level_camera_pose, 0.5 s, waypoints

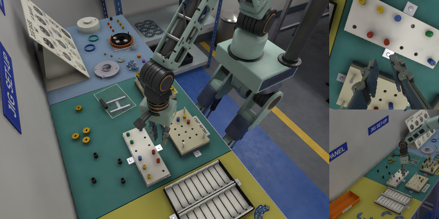R -16 663 429, 1 100 0, -92 1 39, 25. Base. Camera 756, 0 77 64, 100 0 0
R496666357501600500408501539025 B500500500

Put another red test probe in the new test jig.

R491671352500600500410500543025
